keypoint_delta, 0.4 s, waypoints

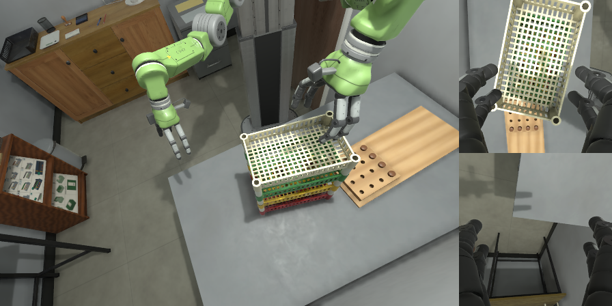R -307 575 397, -12 96 -27, 63 -13 -77, 126, tips 18 -74 147, 18 74 147, -18 74 147, -18 -74 147. L 122 404 300, -33 93 -15, -38 2 93, 95, tips 18 56 147, 18 -54 147, -18 -54 147, -18 53 147. Base. Camera 807, -16 86 49, 98 18 0

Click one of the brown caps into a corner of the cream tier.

R501500500499499500499500500i500500500m500500500 L581514531500498432525498514t500488500i500519488m500519489r500484492 B500500500
